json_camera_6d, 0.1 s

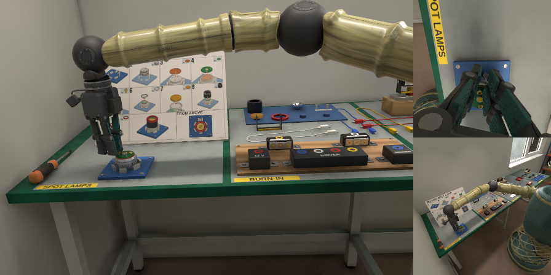R -249 23 837, 7 94 35, 36 -35 87, 14. Base. Camera 367, -7 -93 -35
{"arm": {"position": [-0.249, 0.023, 0.837], "rotation": [-0.931, -0.059, 0.360, 0.357, -0.349, 0.866], "gripper": 0.014}, "base": [0.000, 0.000, 0.000]}

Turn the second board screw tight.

{"arm": {"position": [-0.251, 0.027, 0.829], "rotation": [-0.992, 0.106, -0.063, -0.096, -0.341, 0.935], "gripper": 0.014}, "base": [0.000, 0.000, -0.001]}
